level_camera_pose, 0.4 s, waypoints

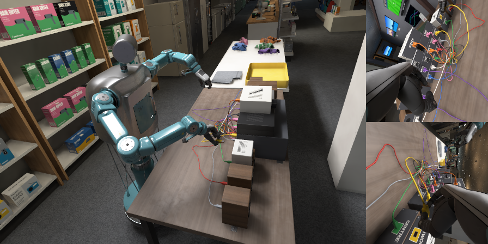R 105 679 875, 59 78 -20, 32 0 95, 6, tips 18 32 107, 18 61 109, 7 45 63. L 95 600 1390, 21 96 19, -68 0 73, 10, tips 18 -29 107, 18 -65 108, 7 -44 74. Base. Camera 830, -6 52 85, 99 12 0
R526670469559578480532500595006t500500500i500500500m500500500 L524650597521596519432500573010t500500500i500500500m500500500 B500500500

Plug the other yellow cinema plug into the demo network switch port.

R531675462559578479529504596000t501525481i506474479 L523649579531593522442500581032t498515502i498485502m500500499
